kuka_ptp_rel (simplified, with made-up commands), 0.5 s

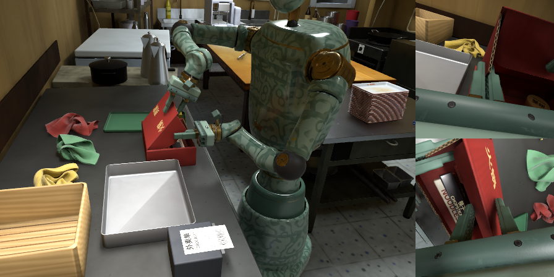R joints 102 21 -100 111 97 -103 45, 483 -45 175, 46 -7 -88, 87 -14 47, 34. L joints 42 23 -84 110 -26 -93 119, 488 41 123, 99 -10 2, -11 -99 4, 2. Torso joints 337. Base. Camera 788 1012 637, -35 -82 -46, -93 37 4

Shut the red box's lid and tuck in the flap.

R: PTP_REL {A1 -0.23, A2 -0.30, A3 -1.38, A4 1.07, A5 -3.89, A6 -0.43, A7 2.14}
R: GRIP(18.2)
L: GRIP(0.0)
